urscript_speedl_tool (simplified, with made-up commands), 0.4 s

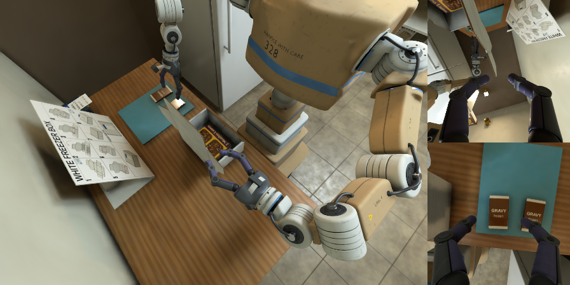R -243 639 590, -25 94 -25, -71 0 71, 82, tips 0 -50 147, 0 49 147. L -28 470 190, -72 12 69, -69 -26 -68, 34, tips 0 25 146, 0 -25 146. Base. Camera 1574, -7 89 45, 100 8 0

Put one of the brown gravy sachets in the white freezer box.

right: speedl(in_tool([-0.001, 0.005, 0.000, 0.00, -0.03, 0.00]), a=5)
right: rq_move(133)
right: set_thumb([0.000, 0.015, 0.000])
right: set_index([0.000, -0.025, -0.001])
left: speedl(in_tool([0.000, 0.000, 0.000, 0.00, 0.00, 0.00]), a=5)
left: rq_move(186)
left: set_thumb([0.000, 0.000, 0.000])
left: set_index([0.000, 0.000, 0.000])
set_base([0.000, 0.000, 0.000])
